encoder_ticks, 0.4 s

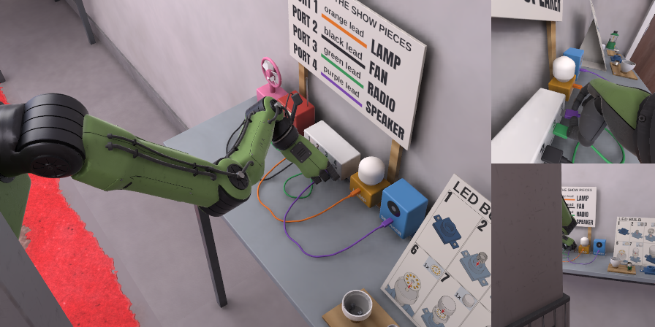R joints 9 43 65 -93 146, 347 -636 28, 20 -39 -90, -88 -47 1, 4, tips 15 34 106, 20 61 109, 7 45 63, -10 43 56. Torso joints 824. Base. Camera -597 -464 1127, 67 1 -74, -7 -99 -8
2150,2533,2783,986,3710,4,15,34,106,20,61,109,7,45,63,-10,43,56,824,0,0,2048

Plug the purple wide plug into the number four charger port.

2177,2533,2744,1009,3687,0,19,47,99,21,44,99,7,45,63,-10,43,56,823,0,0,2048
